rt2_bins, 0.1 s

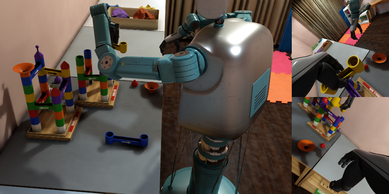R 460 -251 899, 0 0 -100, 87 50 0, 57, tips 15 11 124, 21 82 126, 4 83 126. L 589 75 1023, -1 0 -100, -34 94 0, 20, tips 15 -27 124, 21 -61 126, 4 -62 125. Base. Camera -381 1066 1663, 50 -66 -57, -78 -63 4

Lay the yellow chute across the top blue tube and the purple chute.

0 128 128 128 128 128 128 103 128 128 128 128 128 128 128 128 128 145 131 126 128 128 140 242 128 128 128 128 128 128 128 128 128 128 128 128
